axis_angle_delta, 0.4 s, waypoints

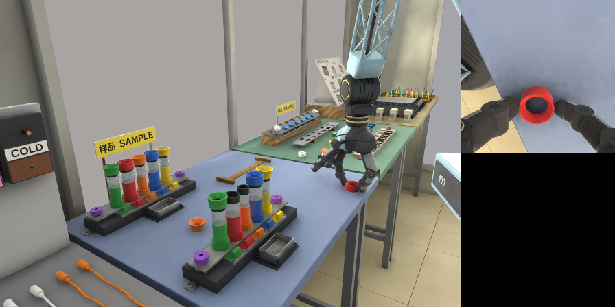R 317 -322 26, 0 0 -100, 72 -69 0, 39, tips 0 -34 176, 30 125 157, 0 29 178, -30 124 157. Base. Camera 428 648 426, 25 -92 -31, -97 -25 -4

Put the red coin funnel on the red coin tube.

position: 0.3 0.5 2.8; rotation: 0.42 -0.91 -0.04 0.5; gripper: 2.2; thumb: 0.0 0.8 -0.2; index: 0.0 -0.6 0.5; middle: 0.0 -1.3 -0.4; ring: 0.0 -0.7 0.6
base: 0.0 0.0 0.0
